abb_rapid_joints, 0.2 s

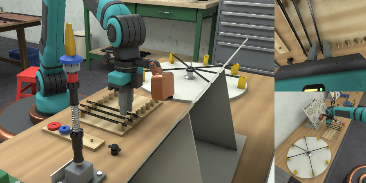R joints 10 17 96 0 67 -27, 791 -129 33, 0 0 -100, -29 96 0, 18. Camera 1351 -613 403, -67 63 -39, 68 73 2
MoveAbsJ [10.0,16.7,95.9,-0.1,67.1,-26.6], vmax, fine, tool0;
g_MoveTo 18.0;

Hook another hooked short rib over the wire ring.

MoveAbsJ [10.0,16.9,96.3,-0.1,66.4,-26.6], vmax, fine, tool0;
g_MoveTo 12.0;
